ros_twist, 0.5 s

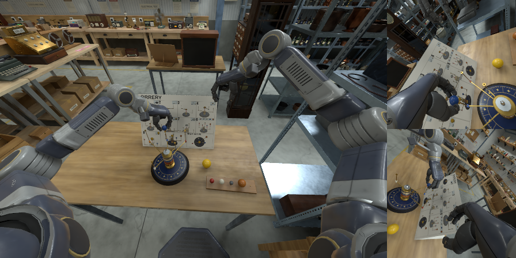R 582 -99 1173, 0 0 -100, 45 89 0, 38, tips 15 20 124, 24 73 125, 6 73 125, -10 40 66, -21 39 60. L 539 162 1043, 1 1 -100, -64 77 0, 20, tips 16 -28 125, 24 -62 126, 6 -64 125, -10 -42 59, -22 -41 54. Base. Camera 115 4 1482, 69 3 -73, 4 -100 0

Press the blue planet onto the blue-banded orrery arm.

right_twist: {linear: {x: 0.000, y: 0.000, z: -0.001}, angular: {x: 0.00, y: 0.00, z: 0.00}}
right_gripper: {position: 0.038}
right_thumb: {thumb_x: 0.000, thumb_y: 0.000, thumb_z: 0.000}
right_index: {index_x: 0.000, index_y: 0.000, index_z: 0.000}
right_middle: {middle_x: 0.000, middle_y: 0.000, middle_z: 0.000}
right_ring: {ring_x: 0.000, ring_y: 0.000, ring_z: 0.000}
right_little: {little_x: 0.000, little_y: 0.000, little_z: 0.000}
left_twist: {linear: {x: 0.001, y: -0.001, z: -0.010}, angular: {x: 0.00, y: 0.00, z: 0.00}}
left_gripper: {position: 0.005}
left_thumb: {thumb_x: 0.000, thumb_y: 0.000, thumb_z: 0.000}
left_index: {index_x: 0.000, index_y: 0.000, index_z: 0.000}
left_middle: {middle_x: 0.000, middle_y: 0.000, middle_z: 0.000}
left_ring: {ring_x: 0.000, ring_y: 0.000, ring_z: 0.000}
left_little: {little_x: 0.000, little_y: 0.000, little_z: 0.000}
cmd_vel: {linear: {x: 0.000, y: 0.000}, angular: {z: 0.000}}
